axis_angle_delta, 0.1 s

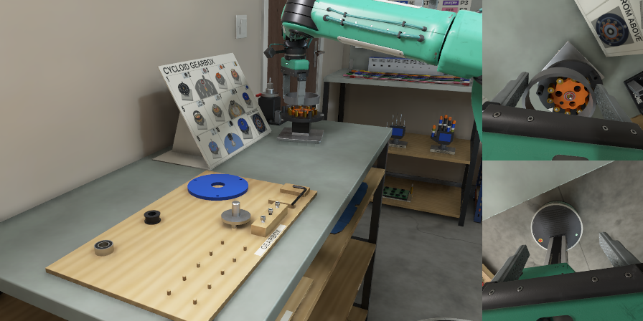R 347 -140 377, 0 1 -100, 0 -100 -1, 110. L 681 -21 141, 0 0 -100, 82 -57 0, 102. Base. Camera -23 1126 403, 59 -74 -33, -78 -62 0

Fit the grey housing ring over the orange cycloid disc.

right position: 0.0 0.0 0.0; rotation: -1.00 -0.05 0.05 0.1
left position: 0.8 -2.6 -0.8; rotation: 0.09 -0.29 -0.95 0.7; gripper: 9.3
base: 0.0 0.0 0.0
